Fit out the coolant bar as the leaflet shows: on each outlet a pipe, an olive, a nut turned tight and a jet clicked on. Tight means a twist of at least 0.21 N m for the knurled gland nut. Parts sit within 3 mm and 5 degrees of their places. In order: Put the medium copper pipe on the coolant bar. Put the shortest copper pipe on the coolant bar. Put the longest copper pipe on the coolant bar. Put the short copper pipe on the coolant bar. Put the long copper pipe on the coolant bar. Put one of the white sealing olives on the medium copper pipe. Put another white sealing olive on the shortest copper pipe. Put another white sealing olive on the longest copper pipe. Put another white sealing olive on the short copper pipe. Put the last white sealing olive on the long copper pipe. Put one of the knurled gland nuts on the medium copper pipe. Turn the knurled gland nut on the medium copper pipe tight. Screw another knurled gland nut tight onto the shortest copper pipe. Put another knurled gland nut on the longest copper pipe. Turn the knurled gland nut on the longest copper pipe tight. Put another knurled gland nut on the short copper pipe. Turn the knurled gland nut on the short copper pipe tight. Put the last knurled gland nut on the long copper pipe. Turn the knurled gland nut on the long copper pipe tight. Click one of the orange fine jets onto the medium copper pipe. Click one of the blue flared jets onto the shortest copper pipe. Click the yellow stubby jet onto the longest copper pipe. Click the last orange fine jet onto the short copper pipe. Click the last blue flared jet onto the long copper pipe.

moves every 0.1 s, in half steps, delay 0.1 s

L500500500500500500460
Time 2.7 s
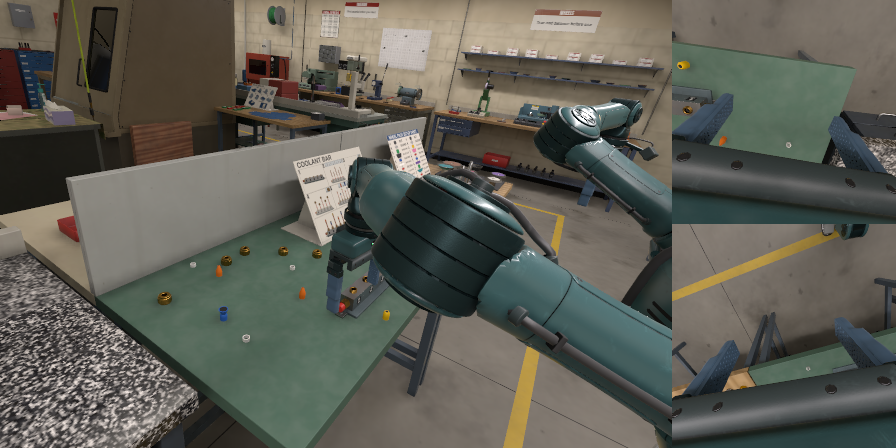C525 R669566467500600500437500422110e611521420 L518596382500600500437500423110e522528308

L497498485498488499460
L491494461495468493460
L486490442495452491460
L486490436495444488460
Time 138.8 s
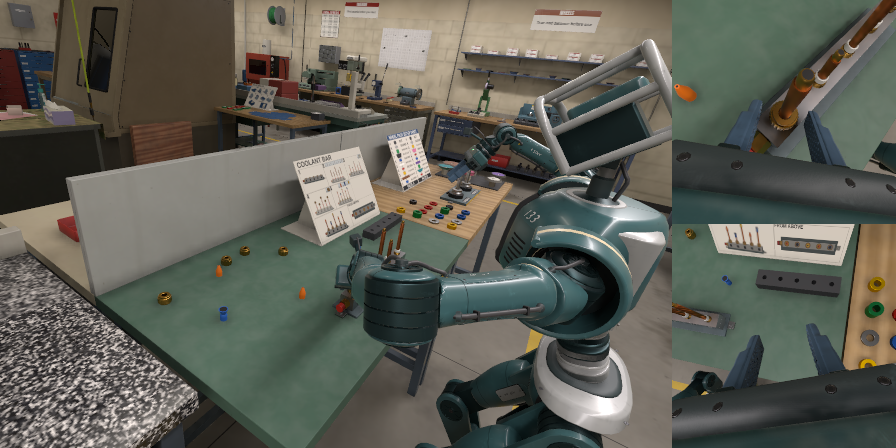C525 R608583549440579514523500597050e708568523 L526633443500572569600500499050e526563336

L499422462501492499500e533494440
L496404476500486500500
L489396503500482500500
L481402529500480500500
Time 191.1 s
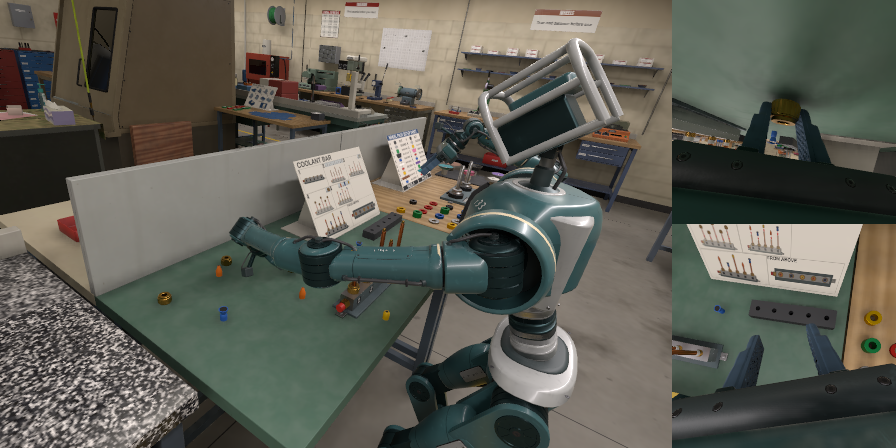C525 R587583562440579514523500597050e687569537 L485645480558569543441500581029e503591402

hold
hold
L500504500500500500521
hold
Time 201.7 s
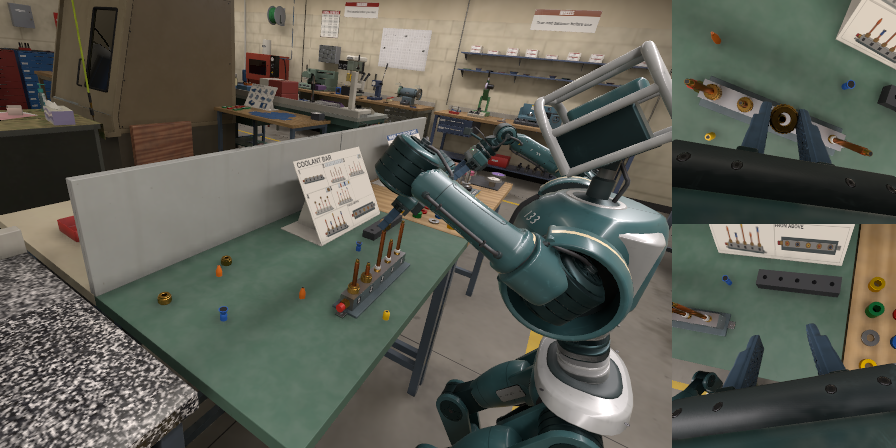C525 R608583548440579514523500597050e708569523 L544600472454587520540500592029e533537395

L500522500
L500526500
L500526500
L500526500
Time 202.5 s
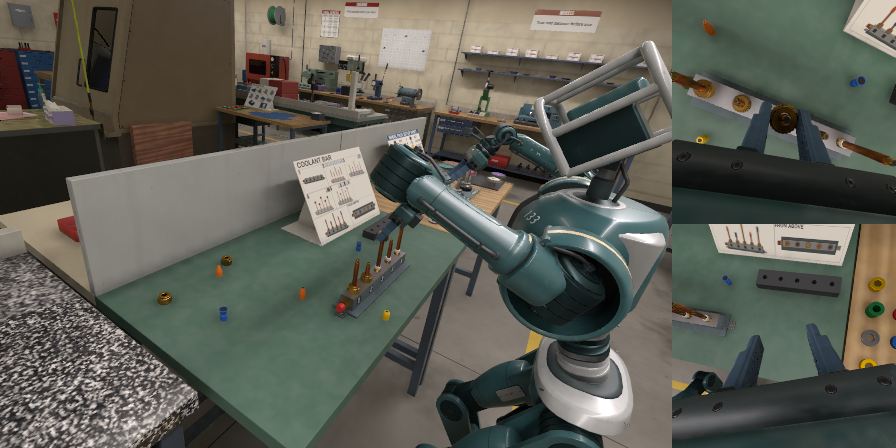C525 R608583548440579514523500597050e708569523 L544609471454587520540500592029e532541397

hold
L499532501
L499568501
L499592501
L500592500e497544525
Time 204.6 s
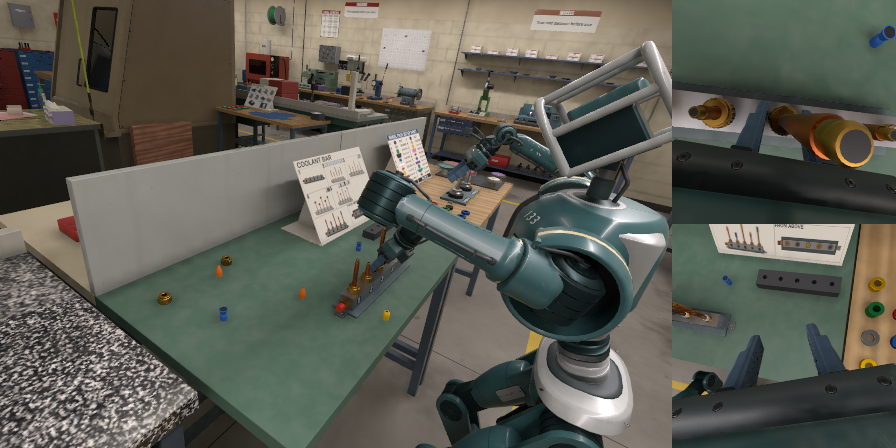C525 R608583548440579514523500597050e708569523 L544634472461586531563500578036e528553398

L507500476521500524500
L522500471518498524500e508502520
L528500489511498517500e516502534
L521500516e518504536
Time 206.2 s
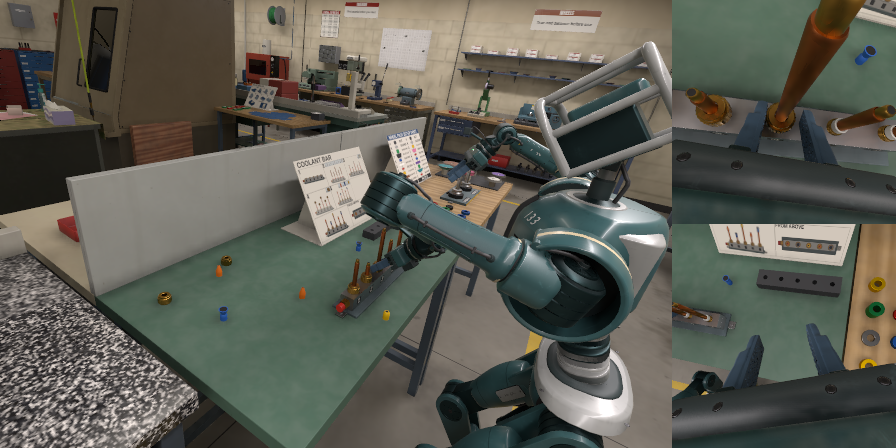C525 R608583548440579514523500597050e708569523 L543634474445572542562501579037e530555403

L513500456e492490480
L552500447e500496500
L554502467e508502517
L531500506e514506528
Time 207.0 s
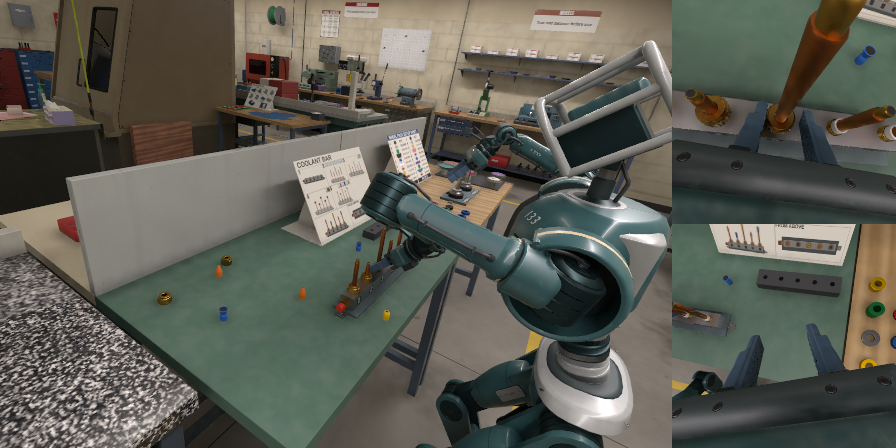C525 R608583548440579514523500597050e708569523 L543634474445572543562501579037e530555402

L513498456e492490480
L552500447e501494501
L554502467e511498520
L531502506e514506528
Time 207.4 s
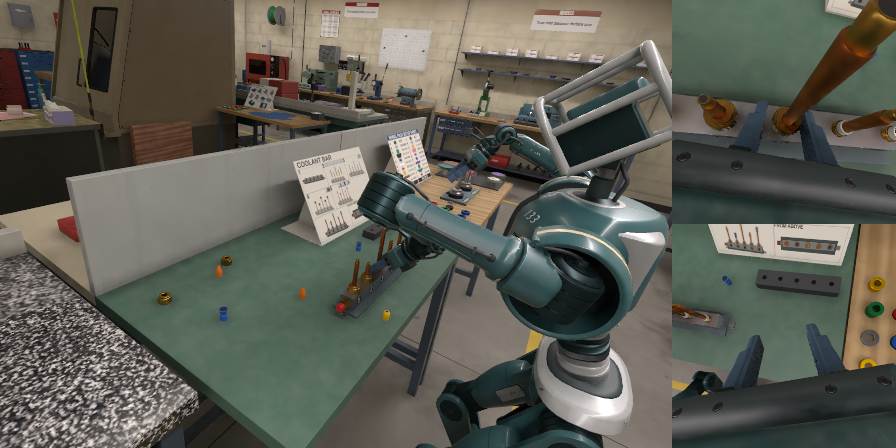C525 R608583549440579514523500597050e708568523 L545633470446572544563500578037e528554400

L487500544e508504517
L447500554e499502499
L447500532e490498481
L470498492
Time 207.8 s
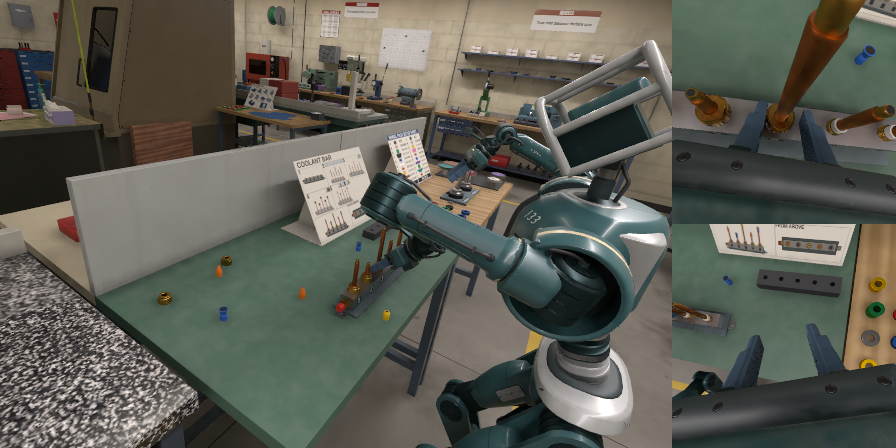C525 R608583548440579514523500597050e708569523 L543634474445572543562501579037e530555402

L513500456
L552500447
L554502467e510500519
L531502506e517500531
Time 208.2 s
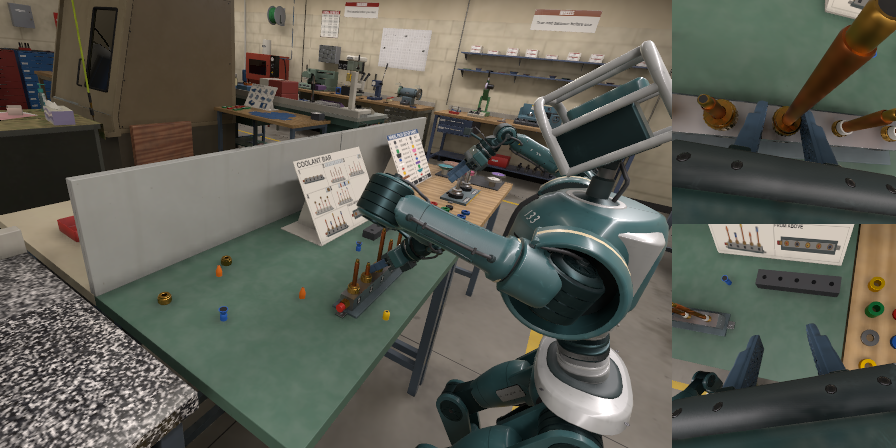C525 R608583549440579514523500597050e708569523 L545633470446572544563499577037e528555400

L487500544e510500519
L448500553e499502499
L446500533e490500481
L469498494
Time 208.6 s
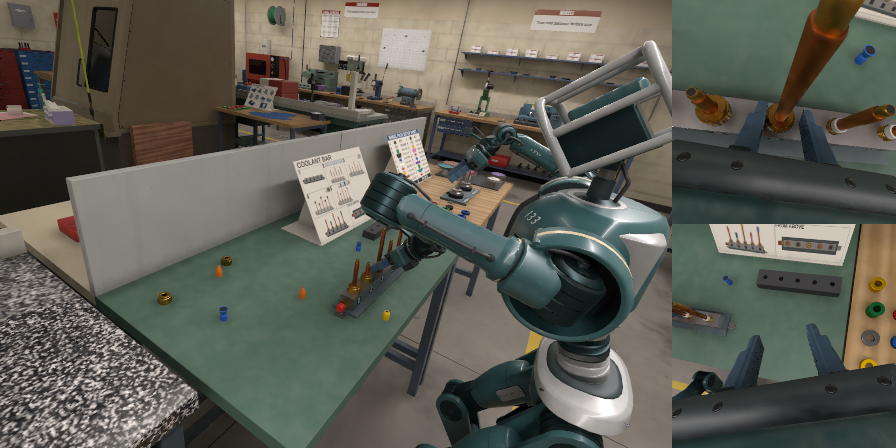C525 R608583548440579514523500597050e708569523 L543634474445572542562501579037e530555403

L513500456
L553500446
L553502468e510498519
L530502508
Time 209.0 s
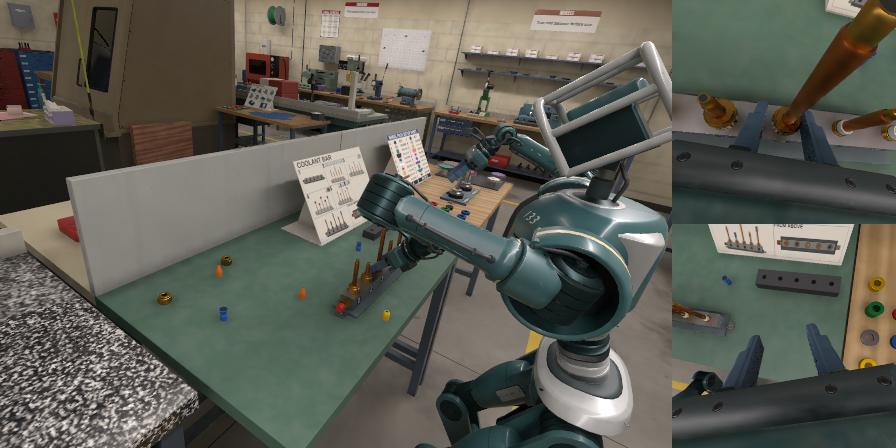C525 R608583549440579514523500597050e708569523 L545634470446572544563500577037e528555400

L487500544
L448500553
L447498532
L469498494e486492471
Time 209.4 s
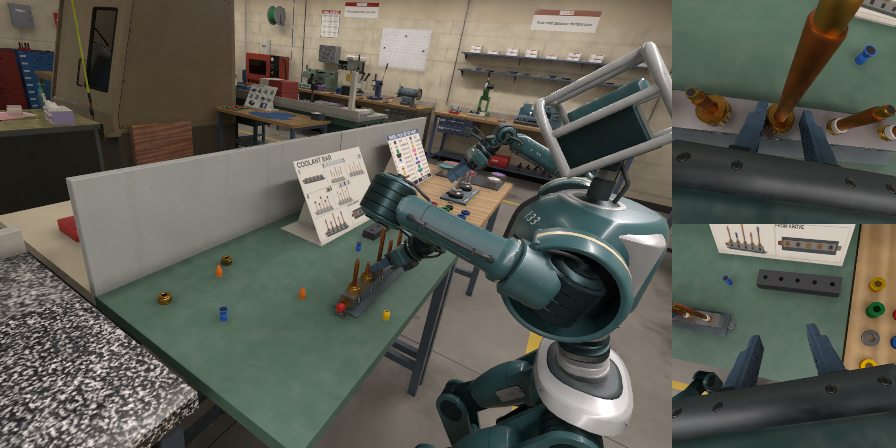C525 R608583548440579514523500597050e708569523 L543634474445572542562501579037e529556402

L513500456e492490480
L552500447e500496500
L556504465e510500519
L531502506
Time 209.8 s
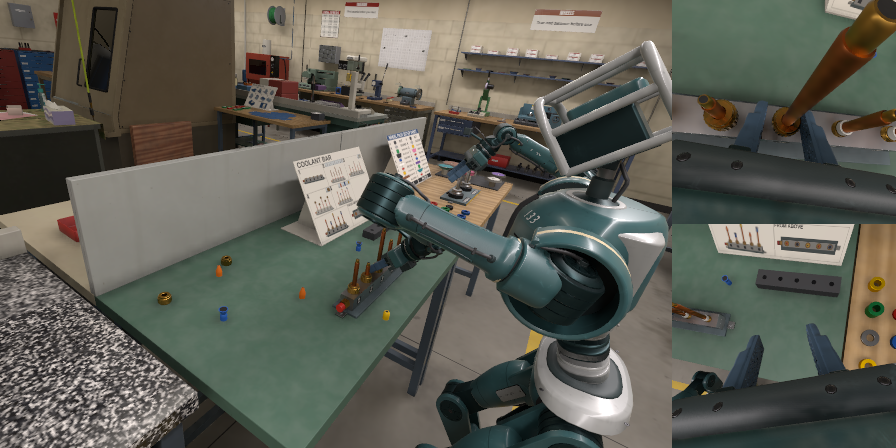C525 R608583549440579514523500597050e708569523 L545633470446572544563500578037e528555400

L487500544
L448500553
L447498532
L470500492e486490471
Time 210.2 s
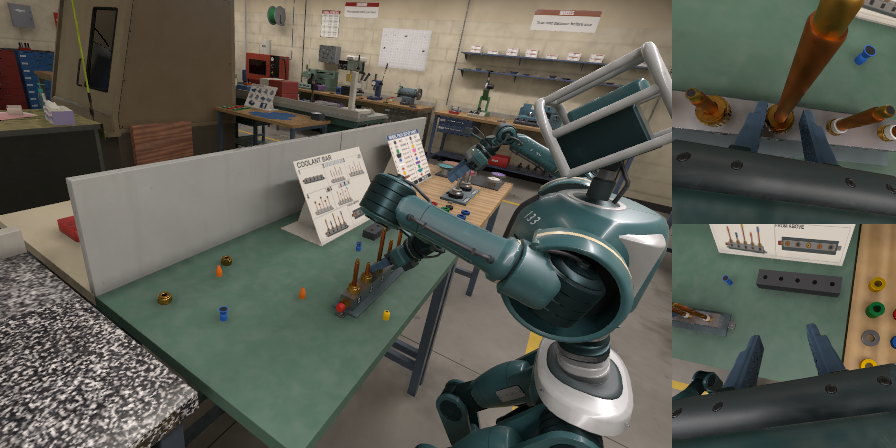C525 R608583548440579514523500597050e708569523 L543634474445572542562501579037e529556402

L515500458e490488479
L552500447e500496500
L554504467e508506520
L534504503e514506528
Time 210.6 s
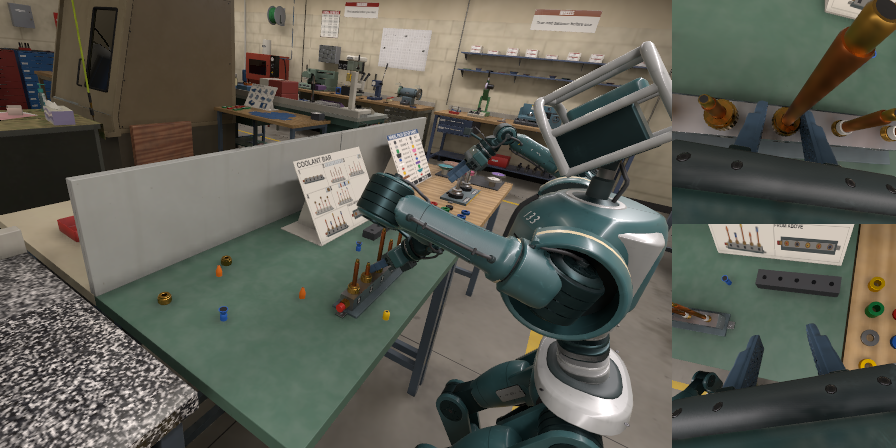C525 R608583549440579514523500597050e708569523 L545633470446572544563499578038e528555400

L501500533e510502519
L474500536500498500500e503502506
L474498522503486500500e503504509
L489502500503474500500
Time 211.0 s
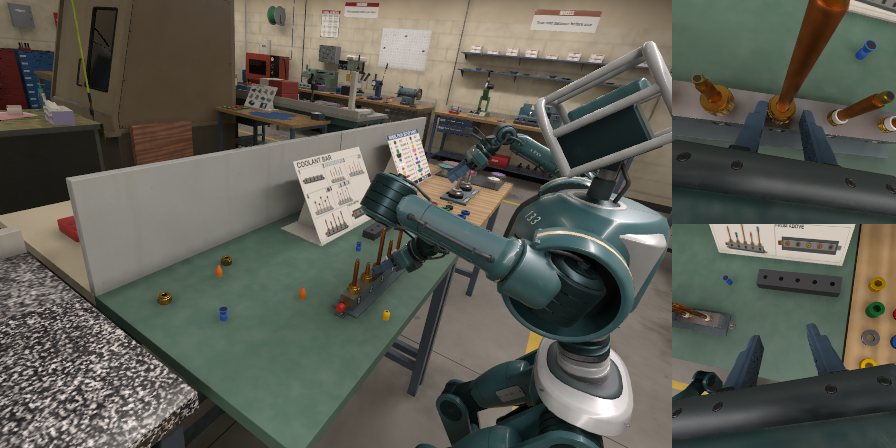C525 R608582548440579514523500597050e708569523 L546634472445572541561501579038e530555403

L497502491501480499500
hold
L500500497
hold
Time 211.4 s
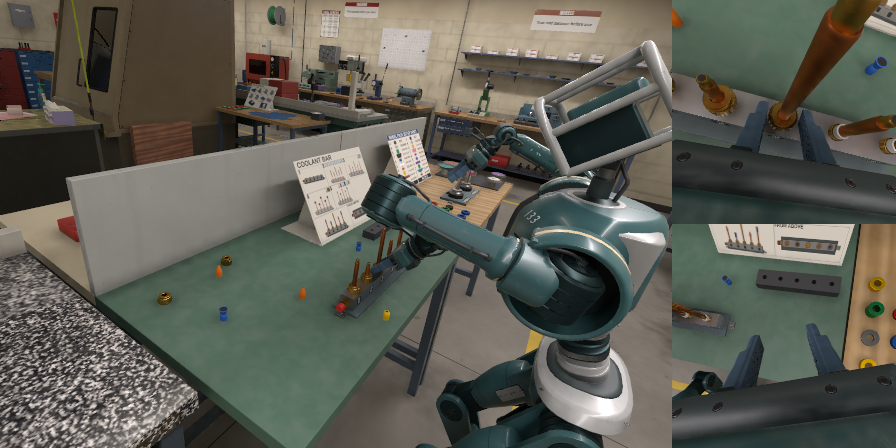C525 R608583548440579514523500597050e708569523 L544634471440572535551500586036e531557405

hold
hold
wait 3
L500500500500500500464
hold
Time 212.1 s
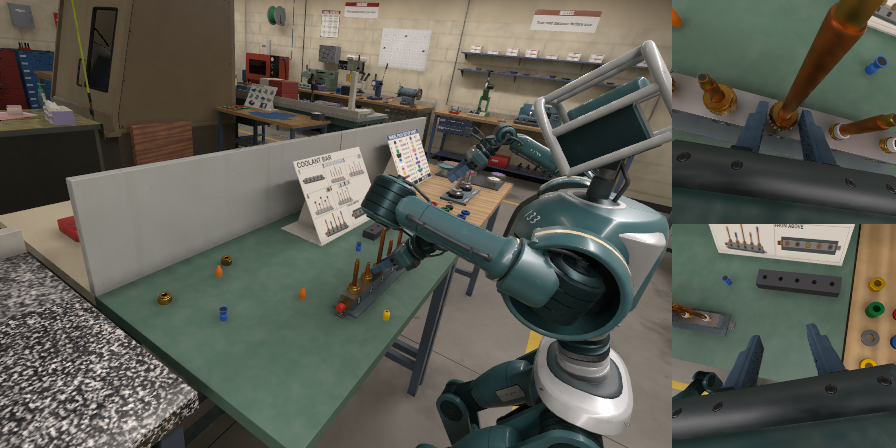C525 R608583548440579514523500597050e708569523 L545634471441572535551500586036e531557405

hold
hold
L503500500500508500500
L503500500500524500500
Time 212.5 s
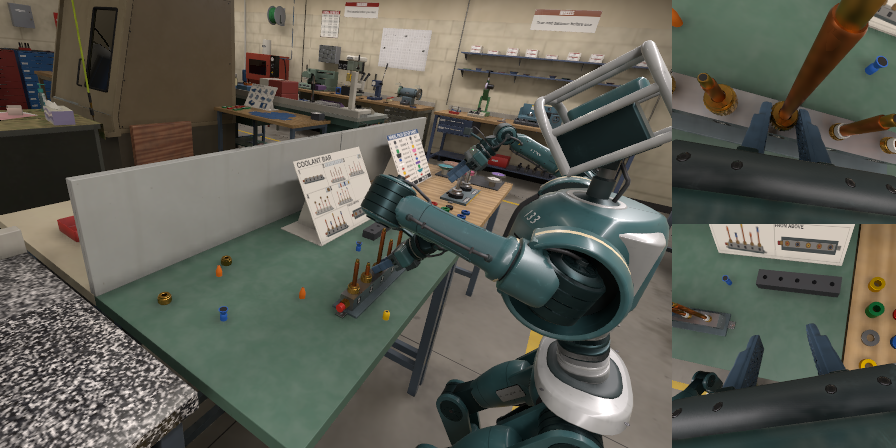C525 R608583548440579514523500597050e708569523 L544634471440572535551500586029e531557405

L503500500499538501500
L504500499499542501500e484486460
L503500500500534500500
hold
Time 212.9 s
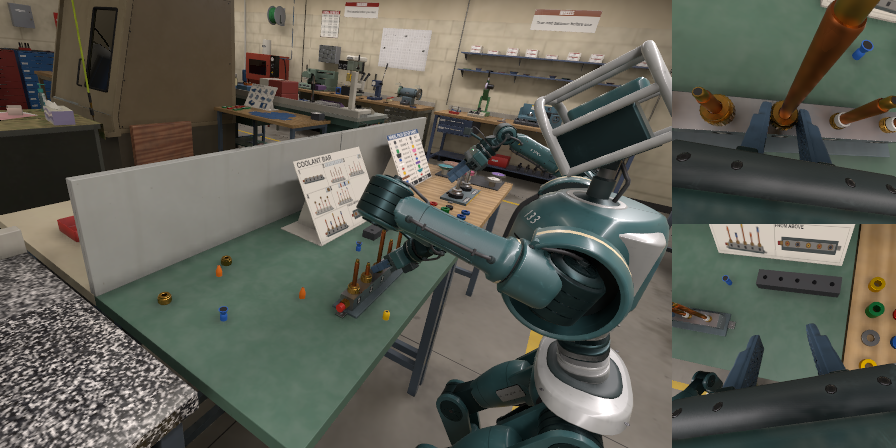C525 R608583548440579514523500597050e708569523 L545634471449572548568500573029e528555399

hold
hold
L500500503500516500500
L500500503499530501500
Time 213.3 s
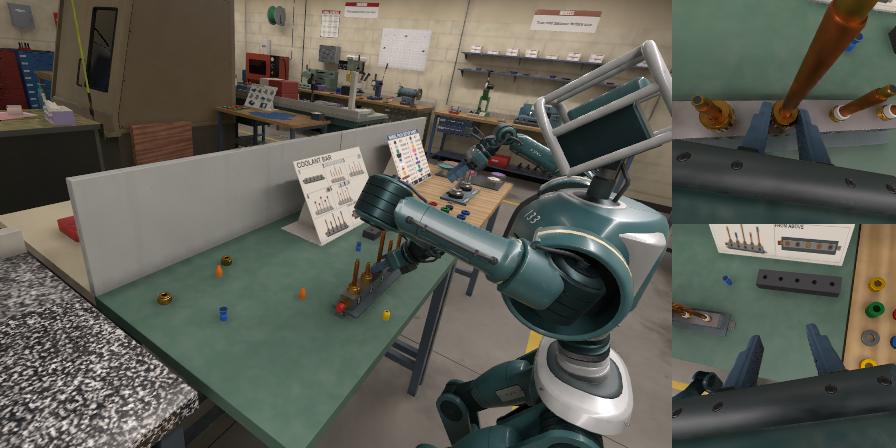C525 R608583548440579514523500597050e708569523 L545634471453572551573500568029e527555396

L500500503500524500500e493490476
hold
hold
hold
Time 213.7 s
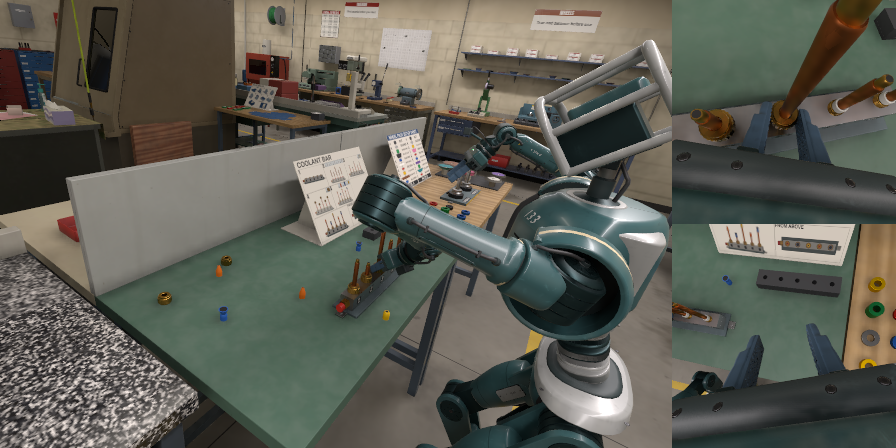C525 R608583548440579514523500597050e708569523 L545634471460572557582499558028e525553392

L501500501499502501522
hold
L500500500
hold
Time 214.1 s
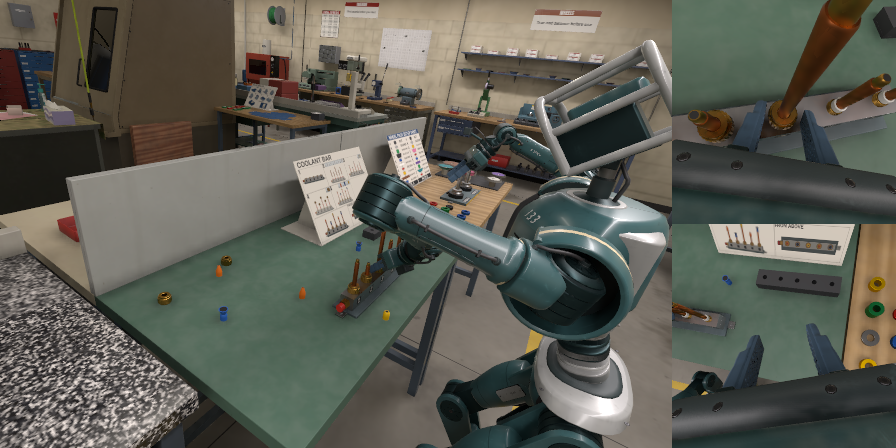C525 R608583548440579514523500597050e708569523 L545634471461572557582500557044e525553392

hold
hold
L501496499
L506470492
L512440480e506456475
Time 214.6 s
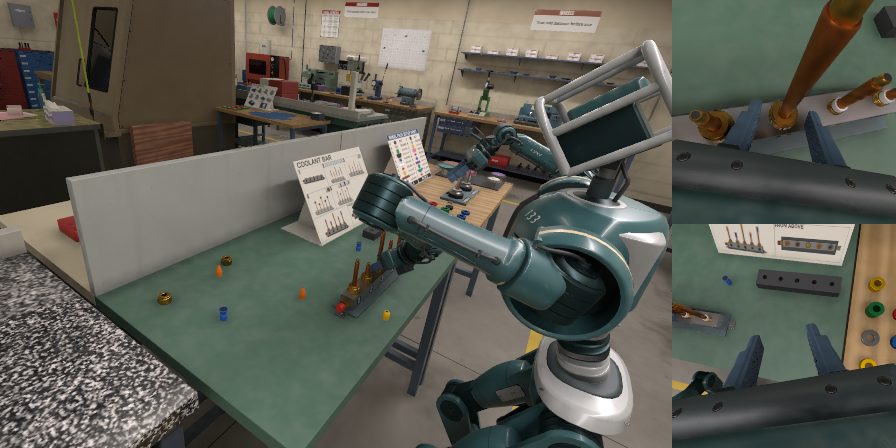C525 R608583548440579514523500597050e708569523 L545634471461572557582500557050e525553392

L516416465500492500500e510438465
L518408452499486499500e518430458
L511406445497482497500e519430448
L494408442497480497500e519436434
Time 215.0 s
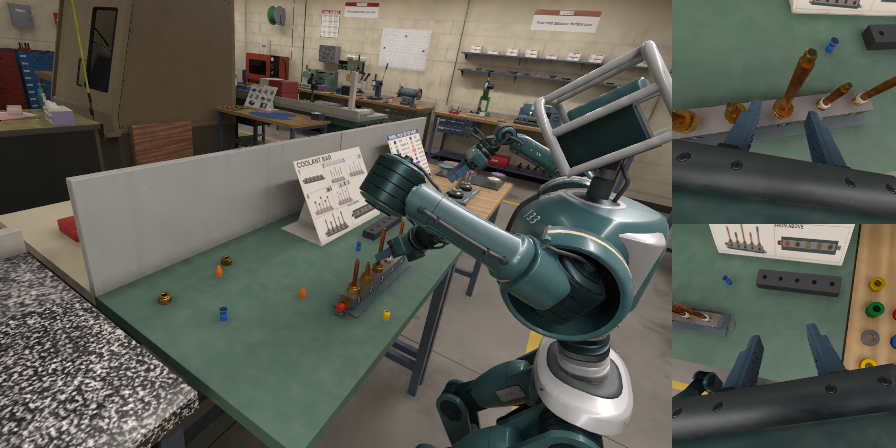C525 R608583548440579514523500597050e708569523 L548618464458572555579500561050e528541385

L460422447497478497500e513454421
L426442455497476497500e506478417
L401464470496474496500
L391482483496472496500
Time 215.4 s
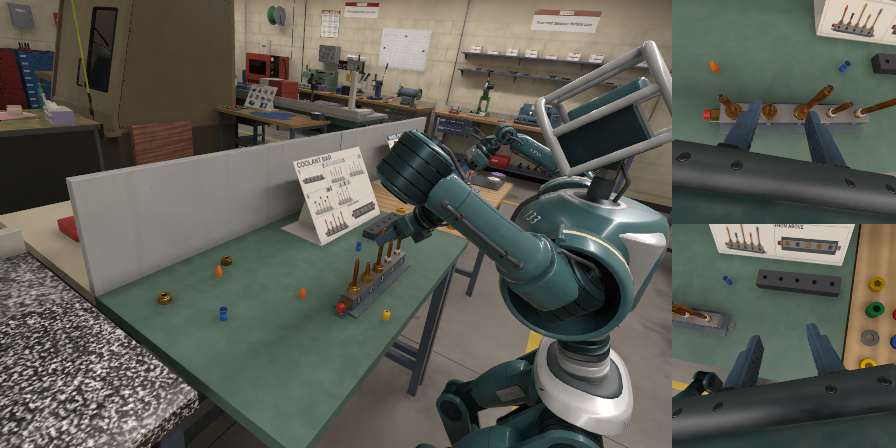C525 R608583548440579514523500597050e708569523 L541602453452574546569500572050e530531369

L387498493497472497500
L385510497497474497500e489518491
L387522501497474497500e490518510
L391530505497472497500
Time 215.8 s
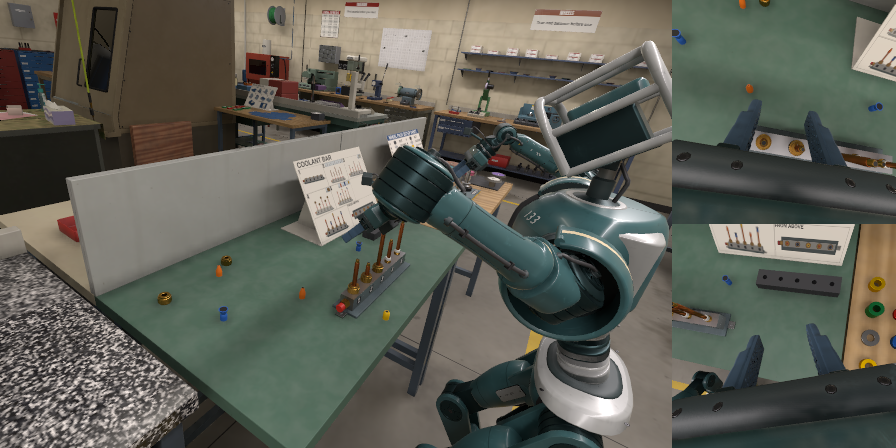C525 R608583548440579514523500597050e708569523 L517600451446577535554500584050e528535362

L397542511499472496500
L401550515499474496500
L405558520499474496500
L411564523499474499500e491540562
